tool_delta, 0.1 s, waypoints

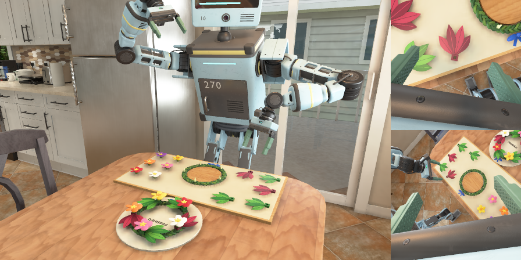R -96 -58 1160, 47 73 -49, -83 18 -53, 107. L 243 403 1054, -37 89 -25, -55 0 84, 103. Base. Camera 1264, 0 29 96, 100 1 0

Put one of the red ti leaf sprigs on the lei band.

R470518524500500500460 L496501508500500501460 B500500500
